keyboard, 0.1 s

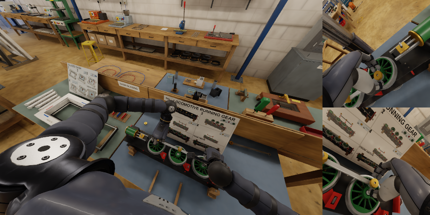R 234 610 177, 0 100 0, 50 -1 87, 30, tips 15 24 124, 24 69 125, 7 69 125, -10 41 60, -21 39 54. L -20 611 297, -1 100 0, 49 0 87, 29, tips 15 -25 124, 24 -69 125, 6 -69 125, -10 -41 60, -22 -41 54. Base. Camera 770, 0 74 67, 100 0 0

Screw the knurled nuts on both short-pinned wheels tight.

R> a1 q11 little 1 0 1 L> a1 w1 q11 ring 0 -1 3
